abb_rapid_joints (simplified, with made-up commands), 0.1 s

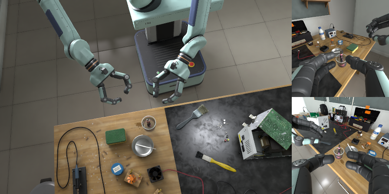R joints 87 45 72 113 -17 20 17, 630 -393 185, 70 49 -53, 57 -82 0, 30, tips 0 -27 158, 15 26 160, -15 25 160. L joints -47 56 -24 107 138 44 -83, 665 -230 167, 59 -69 -43, -77 -64 -1, 29, tips 0 27 176, 15 -25 178, -15 -25 178. Torso joints 480. Camera 1094 -330 1180, -40 3 -91, 24 97 -7
T_ROB_R: MoveAbsJ [86.9,45.0,71.9,112.9,-17.3,19.9,17.3], v10, fine, tool0;
T_ROB_R: g_MoveTo 29.9;
T_ROB_R: Set_thumb [0.0,-26.9,158.4];
T_ROB_R: Set_index [15.2,25.5,159.8];
T_ROB_R: Set_middle [-15.2,25.5,160.0];
T_ROB_L: MoveAbsJ [-47.0,56.4,-24.2,106.6,137.9,44.3,-83.1], v10, fine, tool0;
T_ROB_L: g_MoveTo 29.3;
T_ROB_L: Set_thumb [0.0,26.6,176.2];
T_ROB_L: Set_index [15.2,-25.2,177.7];
T_ROB_L: Set_middle [-15.2,-25.2,178.0];
Set_torso [480.1];

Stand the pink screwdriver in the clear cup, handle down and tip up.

Stop;
